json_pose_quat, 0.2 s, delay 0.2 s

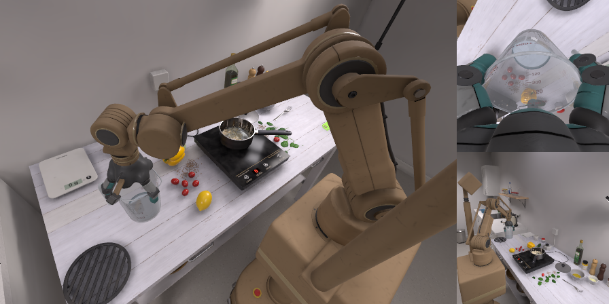R 459 446 236, 2 1 -100, 95 32 2, 108, tips 0 -65 119, 56 32 119, -56 32 119. Camera 56 505 755, 49 -49 -72, -63 -77 9
{"arm": {"position": [0.459, 0.446, 0.236], "rotation": [0.004, 0.582, 0.813, 0.010], "gripper": 0.108, "thumb": [0.000, -0.065, 0.119], "index": [0.056, 0.032, 0.119], "middle": [-0.056, 0.032, 0.119]}}

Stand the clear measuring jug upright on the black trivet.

{"arm": {"position": [0.430, 0.532, 0.232], "rotation": [0.002, 0.581, 0.814, 0.011], "gripper": 0.093, "thumb": [0.000, -0.040, 0.117], "index": [0.024, 0.014, 0.113], "middle": [-0.024, 0.013, 0.113]}}
